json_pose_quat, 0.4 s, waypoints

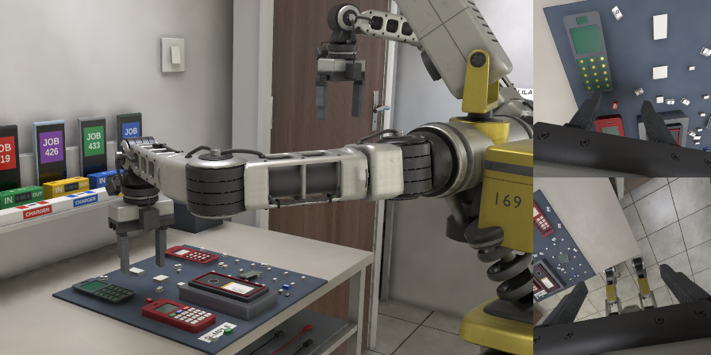R 401 -44 332, 0 0 -100, 0 -100 0, 110. L 455 444 70, 0 -1 -100, -13 -99 1, 60. Base. Camera -486 1020 466, 71 -67 -20, -68 -73 2
{"right": {"position": [0.401, -0.044, 0.332], "rotation": [0.000, 1.000, 0.000, 0.001], "gripper": 0.110}, "left": {"position": [0.455, 0.444, 0.070], "rotation": [0.004, 0.998, -0.068, -0.001], "gripper": 0.060}, "base": [0.000, 0.000, 0.000]}

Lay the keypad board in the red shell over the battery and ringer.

{"left": {"position": [0.503, 0.497, 0.048], "rotation": [0.001, 0.994, 0.106, 0.002]}}
